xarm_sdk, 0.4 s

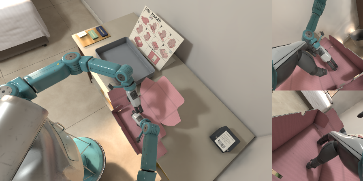R 533 -99 817, 14 1 -99, 3 100 1, 83, tips 15 -2 126, 20 95 126, 4 98 126. L 529 -42 986, 7 0 -100, 4 100 0, 64, tips 15 -7 125, 21 -86 125, 4 -86 125. Base. Camera 304 -246 1767, 34 31 -89, 79 -60 9
right.set_servo_cartesian([533.0, -99.4, 817.2, 179.4, 8.1, 178.0])
right.set_gripper_position(738)
right.move_thumb(14.7, -1.7, 125.5)
right.move_index(19.8, 95.0, 126.3)
right.move_middle(3.7, 98.4, 125.6)
left.set_servo_cartesian([529.5, -42.3, 986.2, -180.0, 4.0, 177.7])
left.set_gripper_position(568)
left.move_thumb(14.9, -7.3, 124.6)
left.move_index(21.2, -86.4, 125.5)
left.move_middle(4.0, -86.5, 125.1)
base.move(0.0, 0.0, 0.0)

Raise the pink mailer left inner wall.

right.set_servo_cartesian([531.8, -108.8, 819.7, 179.9, 7.9, 177.0])
right.set_gripper_position(754)
right.move_thumb(15.6, -2.7, 125.1)
right.move_index(20.5, 96.7, 126.3)
right.move_middle(4.7, 98.4, 125.6)
left.set_servo_cartesian([530.3, -42.4, 985.7, -180.0, 3.9, 177.6])
left.set_gripper_position(565)
left.move_thumb(15.0, -7.7, 124.6)
left.move_index(21.3, -86.2, 125.5)
left.move_middle(4.0, -86.3, 125.1)
base.move(-0.1, -0.1, 0.0)
